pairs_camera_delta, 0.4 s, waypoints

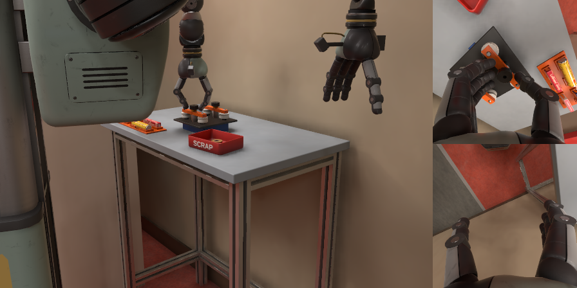R 292 -94 914, 1 96 28, -29 -26 92, 126, tips 0 -75 145, 23 74 147, 0 74 147, -23 74 147. L -71 -125 1364, 2 96 28, -100 -1 9, 34, tips 0 26 145, 23 -24 146, 0 -25 146, -23 -25 147. Base. Camera 353, -1 -96 -28

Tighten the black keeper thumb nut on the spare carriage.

R: position x=+0 y=+0 z=+0 rotation rx=-0.1 ry=+0.0 rz=+0.0 | L: position x=+0 y=+0 z=+0 rotation rx=-0.6 ry=-48.7 rz=-14.2 grip=+1 thumb thumb_x=+0 thumb_y=+0 thumb_z=+0 index index_x=+0 index_y=+0 index_z=+0 middle middle_x=+0 middle_y=+1 middle_z=+0 ring ring_x=+0 ring_y=+0 ring_z=+0 | base forward=+0 left=+0 turn_left=+0.0
